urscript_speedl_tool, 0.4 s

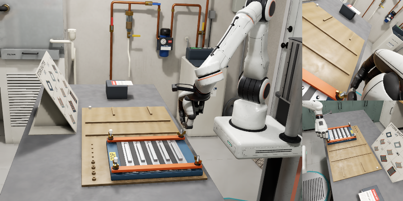R 164 557 1265, -2 100 1, -17 -1 98, 0, tips 25 52 154, 26 80 156, 9 64 89, -15 61 79, -31 59 72. Base. Camera 645, 2 34 94, 100 -5 0

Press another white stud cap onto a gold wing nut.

speedl(in_tool([-0.005, -0.005, 0.004, 0.00, 0.00, 0.00]), a=5)
rq_move(254)
set_thumb([-0.002, 0.001, 0.003])
set_index([0.000, -0.002, -0.003])
set_middle([0.000, 0.000, 0.000])
set_ring([0.000, 0.000, 0.000])
set_little([0.000, 0.000, 0.000])
set_base([0.000, 0.000, 0.000])
